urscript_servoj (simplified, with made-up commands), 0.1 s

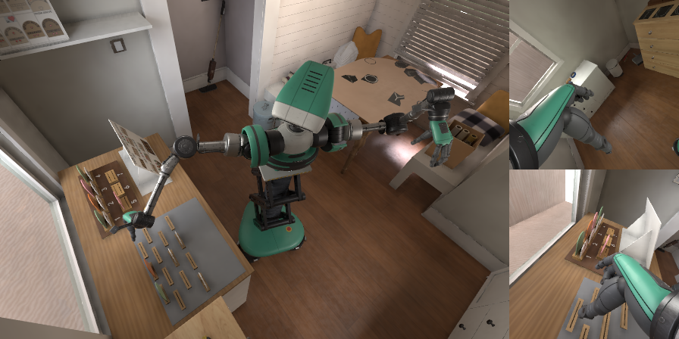R joints 24 106 -60 70 77 -74 145, 163 -826 186, 12 -32 -94, -94 -35 0, 62, tips 15 -5 124, 15 99 125, 6 44 74, -10 40 66, -22 39 59. L joints 123 76 -59 100 93 -115 23, 343 392 591, 0 0 -100, -100 0 0, 96, tips 15 12 123, 21 -106 124, 4 -106 125, -13 -107 122, -28 -104 102. Torso joints 341. Base. Camera 748 -475 1268, -57 22 -79, 29 96 6
right: servoj([0.4192, 1.8538, -1.0429, 1.2251, 1.3408, -1.2849, 2.5287])
right: rq_move(91)
right: set_thumb([0.015, -0.005, 0.124])
right: set_index([0.015, 0.099, 0.125])
right: set_middle([0.006, 0.044, 0.074])
right: set_ring([-0.010, 0.040, 0.066])
right: set_little([-0.022, 0.039, 0.059])
left: servoj([2.1469, 1.3315, -1.0335, 1.7381, 1.6199, -2.0034, 0.4090])
left: rq_move(0)
left: set_thumb([0.015, 0.012, 0.123])
left: set_index([0.021, -0.106, 0.124])
left: set_middle([0.004, -0.106, 0.125])
left: set_ring([-0.013, -0.107, 0.122])
left: set_little([-0.028, -0.104, 0.102])
set_torso([0.341])
set_base([0.000, 0.000, 0.0000])

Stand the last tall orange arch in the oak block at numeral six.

right: servoj([0.4166, 1.7207, -0.8588, 1.1806, 1.2004, -1.4350, 2.5491])
right: rq_move(90)
right: set_index([0.015, 0.100, 0.125])
right: set_little([-0.021, 0.038, 0.058])
